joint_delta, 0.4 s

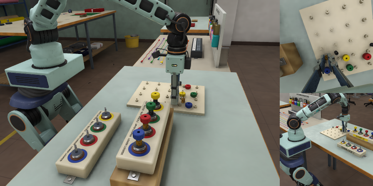R joints 36 57 54 87 -50 62 31, 594 -26 897, 1 0 -100, 2 100 0, 13. Torso joints 368. Base. Camera 661 -720 1277, -26 85 -46, 96 27 -3

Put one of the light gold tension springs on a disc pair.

R503489505499510509495498 B500500500
